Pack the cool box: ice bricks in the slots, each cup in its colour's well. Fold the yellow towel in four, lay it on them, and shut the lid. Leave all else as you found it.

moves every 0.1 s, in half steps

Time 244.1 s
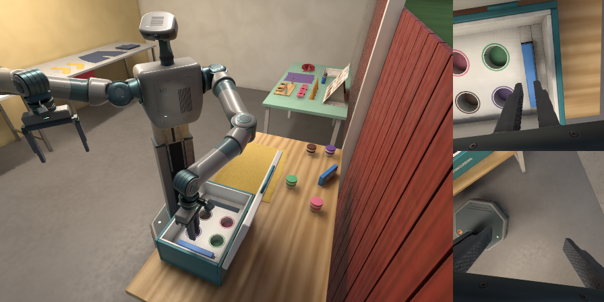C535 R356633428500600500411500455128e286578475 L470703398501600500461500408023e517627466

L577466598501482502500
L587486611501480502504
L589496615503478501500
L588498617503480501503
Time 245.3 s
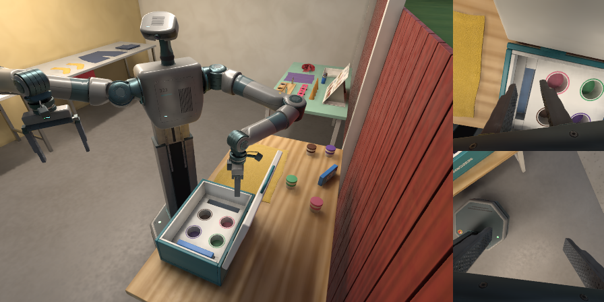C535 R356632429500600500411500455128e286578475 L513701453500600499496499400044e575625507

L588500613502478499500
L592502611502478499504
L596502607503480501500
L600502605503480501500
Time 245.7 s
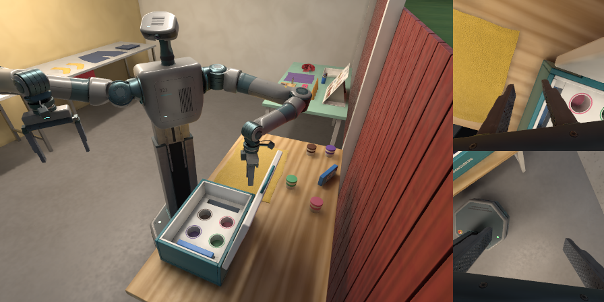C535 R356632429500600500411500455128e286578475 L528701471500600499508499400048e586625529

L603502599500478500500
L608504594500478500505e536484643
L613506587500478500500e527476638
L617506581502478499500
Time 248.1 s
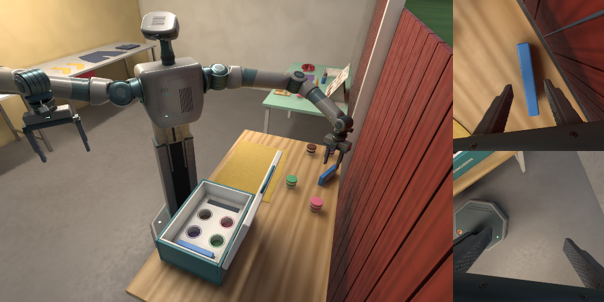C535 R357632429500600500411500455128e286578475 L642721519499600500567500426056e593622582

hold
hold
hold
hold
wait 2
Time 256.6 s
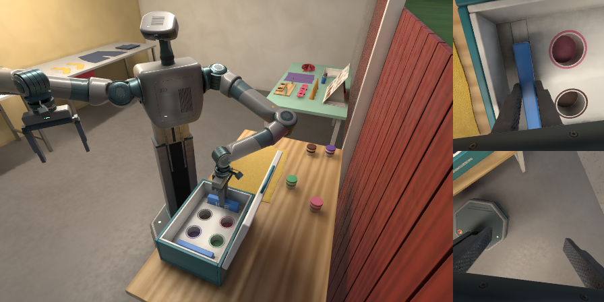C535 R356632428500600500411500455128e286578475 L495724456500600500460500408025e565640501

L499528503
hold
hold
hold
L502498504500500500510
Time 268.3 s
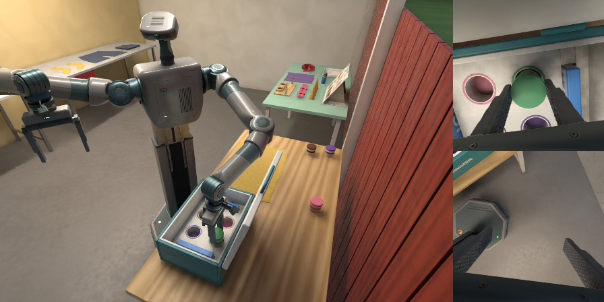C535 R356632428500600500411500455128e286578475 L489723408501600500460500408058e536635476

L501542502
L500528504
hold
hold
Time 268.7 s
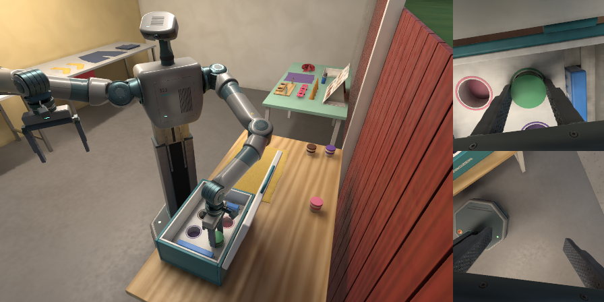C535 R356633428500600500411500455128e286578475 L489728408501600500460500408058e535639476

L501498502
L501498502
hold
L501498502501500502515
hold
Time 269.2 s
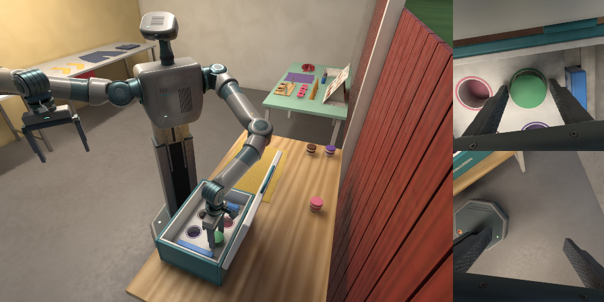C535 R356632428500600500411500455128e286578475 L489728408500600500460500408073e535639476

hold
hold
L502482504
L502454504
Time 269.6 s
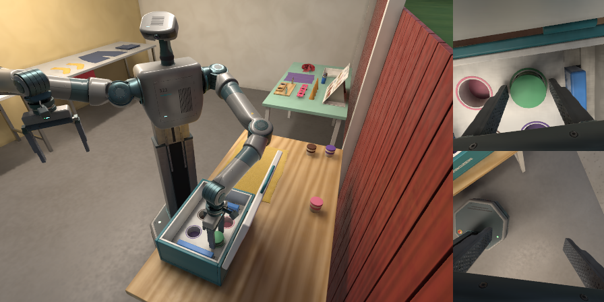C535 R356633428500600500411500455128e286578475 L489727408500600501460500408073e535639476

L502418504
L499386503
L505378515
L521384534
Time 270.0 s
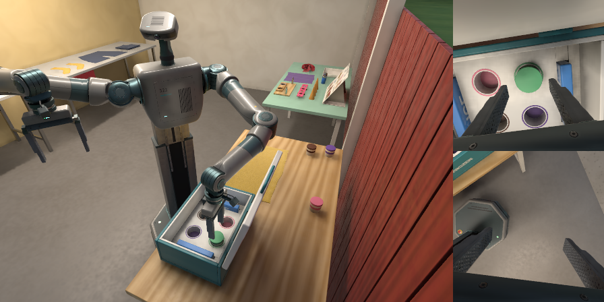C535 R356633428500600500411500455128e286578475 L489709409500600500460500408073e539630476

L543414566500500500500
L561450593
L573480614500500500503
L577496623
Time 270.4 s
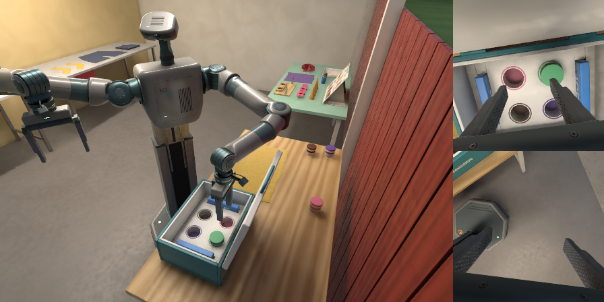C535 R356632429500600500411500455128e286578475 L499700423500600499460499408076e554623485

L578500624
L577500623
L577500623503500501503
L578502624
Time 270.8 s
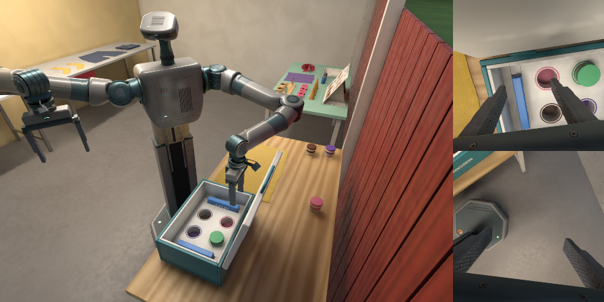C535 R356632428500600500411500455128e286578475 L512700443500600499460499408079e570623501

L580502624
L582502623
L584502619503500501504e565490620
L591502614e559488627
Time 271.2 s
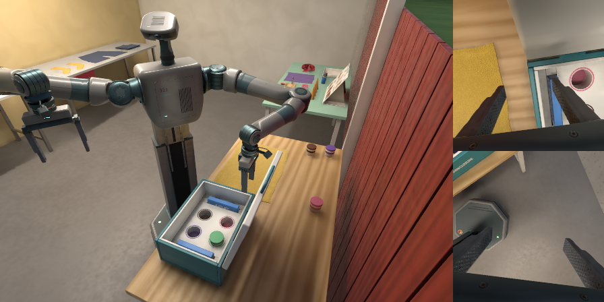C535 R356632429500600500411500455128e286578475 L525701463500600499460499409083e583622521

L600504605e553488632
L610506593e545490634
L619508576502498499503e537486627
L627508556
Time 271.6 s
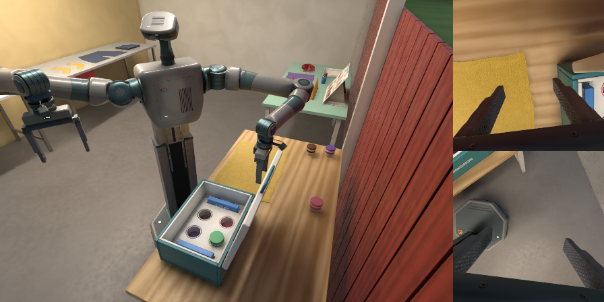C535 R356632429500600500411500455128e286579475 L544702478500600500460499408086e592620544

L635510535
L638514513
L639516493
L638516473
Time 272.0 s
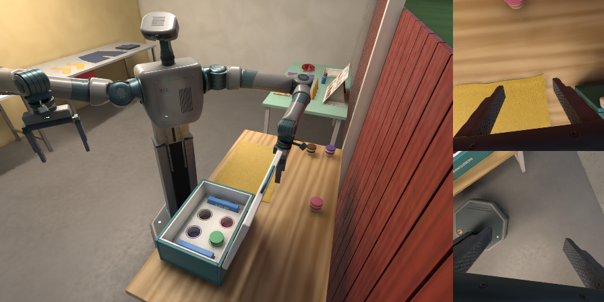C535 R356632429500600500411500455128e286579475 L567704480499600500460500408086e594619558

L634516460
L631516450
L629516446e494504461
L629518444e492502446
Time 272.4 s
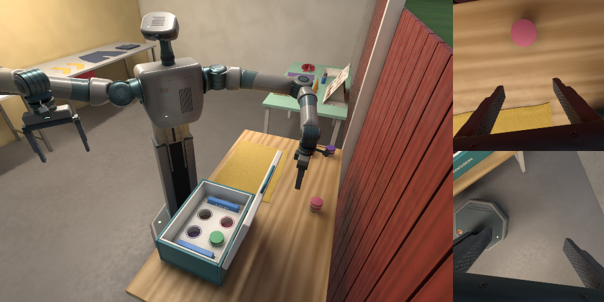C535 R356632429500600500411500455128e286579475 L589707472499600501460500408086e594620555

L624528449e488512439
L614544451
L588560462
L553568476
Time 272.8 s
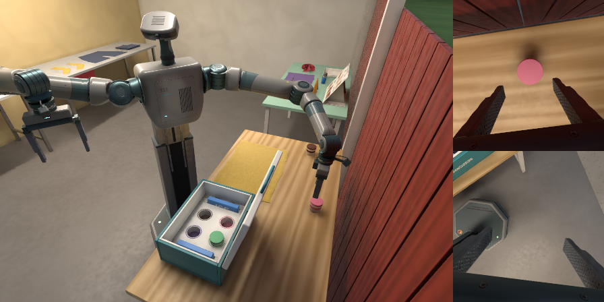C535 R356632428500600500411500455128e286578475 L607715464499600501460500408086e591623545

L520558490
L504536498
L498514501
hold
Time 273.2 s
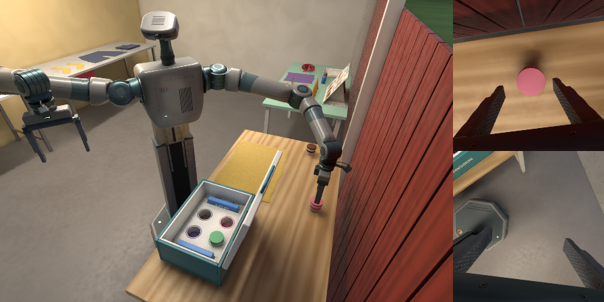C535 R356632429500600500411500455128e286578475 L609721464500600500460500408086e590627542

hold
hold
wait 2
L496498502
hold
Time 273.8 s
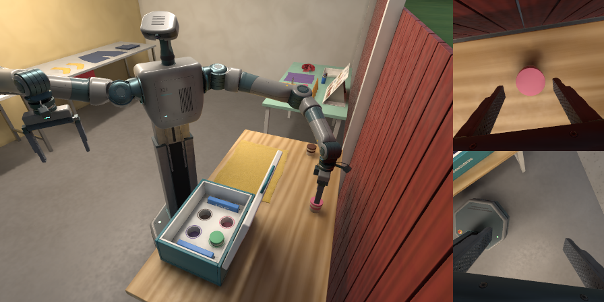C535 R356632429500600500411500455128e286578475 L609721463500600500460500408086e590627542

hold
L498498501
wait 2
L500520500500502500500
L501544497500502500490
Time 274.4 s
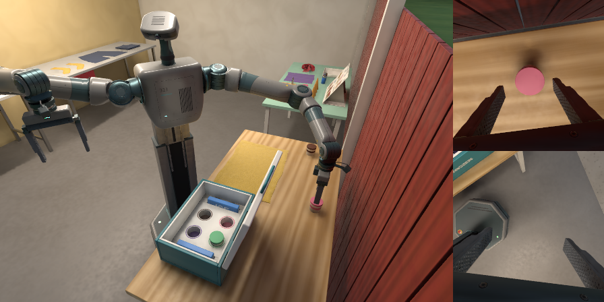C535 R356632429500600500411500455128e286578475 L608722463500600500460500408086e590627542

L500562496
L500560496
L501540497
L500520500
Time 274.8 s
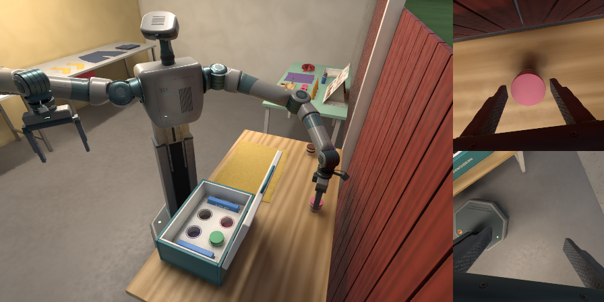C535 R356632428500600500411500455128e286578475 L608732462500600501460500409076e588632538

L501504502497500499500
L499498503497500499494
L499498503
L499500503500500500500
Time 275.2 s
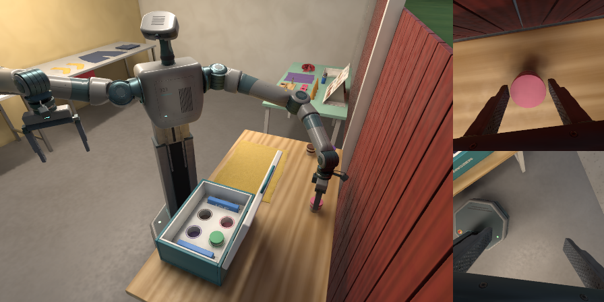C535 R356632429500600500411500455128e286578475 L609732462500600499460500409070e588633539

hold
L498500501500500500460
L500498500500500500460
L500498500500500500490
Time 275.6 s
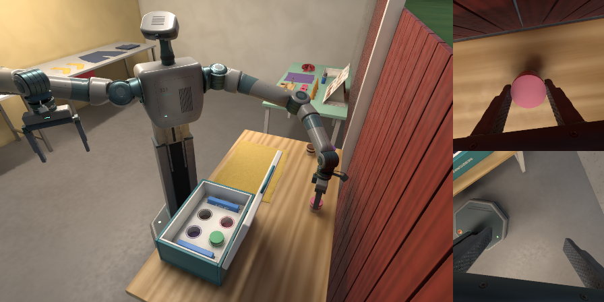C535 R356632429500600500411500455128e286578475 L608733462500600500460500409059e588633539

L501498502500500500490
L499492503500500500490
L499468503
L499438503
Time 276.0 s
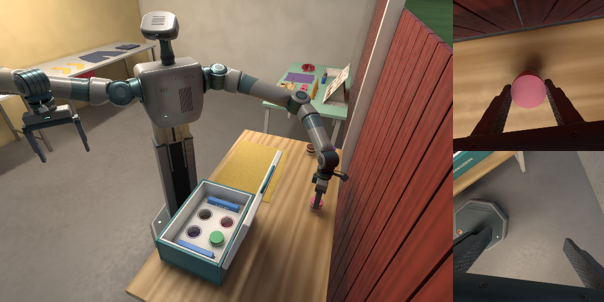C535 R356632429500600500411500455128e286578475 L609732462500600500459500409058e588632539

L497402504
L488378503
L468370507
L445374511e515436531
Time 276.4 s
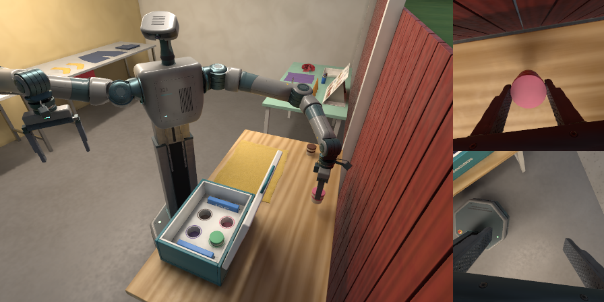C535 R356632429500600500411500455128e286578475 L607714462501600499459500409058e591624544

L418392515
L396410519
L380430527
L372446533
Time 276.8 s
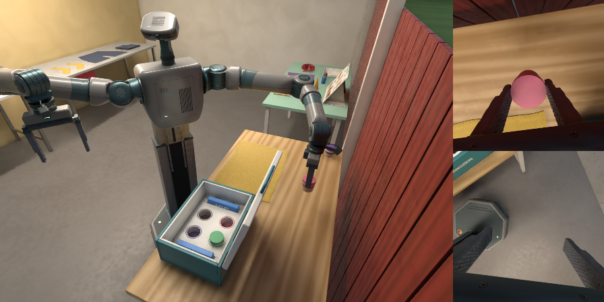C535 R356632429500600500411500455128e286579475 L592698465501600499459500409058e593616549

L367462542
L365474548
L363484553
L365492557
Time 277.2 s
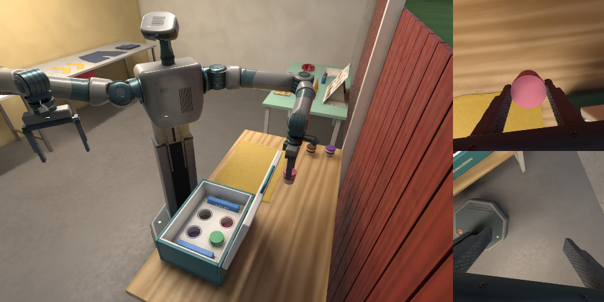C535 R356632429500600500411500455128e286579475 L570692472501600499460500409058e594614553

L362496556e499502494
L361498548e496502473
L357500527e489504441
L358502505e482508413
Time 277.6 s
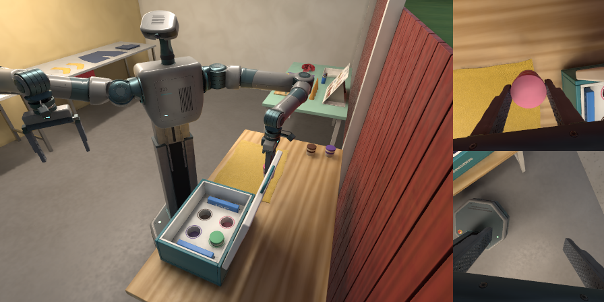C535 R356632429500600500411500455128e286578474 L547692479501600499460500409058e593614550

L363500473e469512382
L374500446e460510368
L388500421e447512359
L402500403e439504361
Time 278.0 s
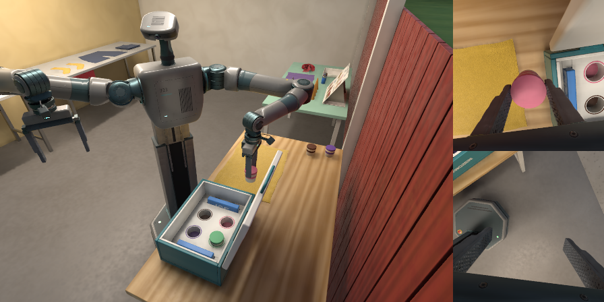C535 R356632428500600500411500455128e286578474 L525692472501600500460501409058e587616529

L412500392
L420500385
L424500384
L426506385
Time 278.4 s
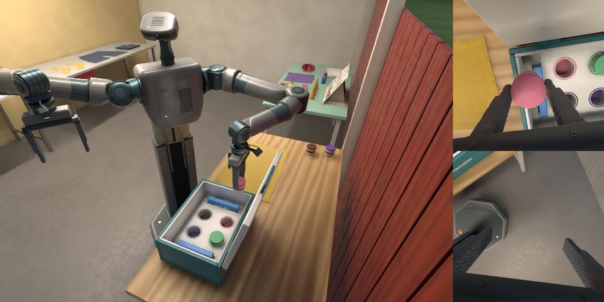C535 R356633428500600500411500455128e286579475 L511693453500600501460501409058e575617507

L431524389
L437546397
L454580424
L474604455
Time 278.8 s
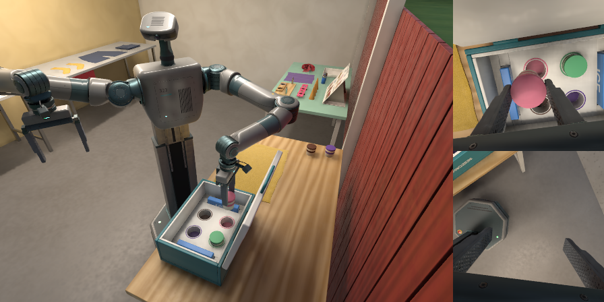C535 R356633428500600500411500455128e286578475 L500699435500600501460501409058e562621492

L491606482
L499588498
L502554504
hold
